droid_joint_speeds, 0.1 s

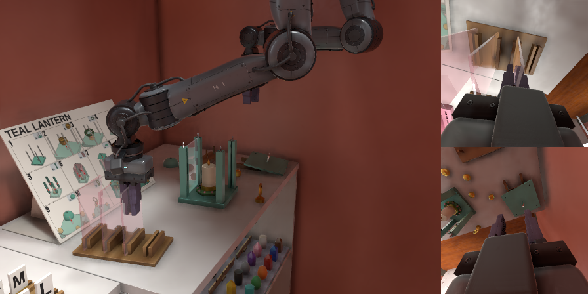R joints -24 -7 14 118 -15 -93 8, 280 -290 245, 0 0 -100, -16 -99 0, 40. L joints -9 -5 21 83 3 -73 -104, 329 352 105, 0 0 -100, -98 -18 0, 8. Torso joints 786. Base. Camera -208 1074 522, 39 -87 -30, -91 -40 0

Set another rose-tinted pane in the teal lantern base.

[0.00, 0.00, 0.00, 0.00, 0.00, 0.00, 0.00, 0.57, -0.17, -0.02, -0.06, 0.63, -0.01, -0.47, 0.05, 1.00, 0.000, 0.000, 0.000, 0.00]
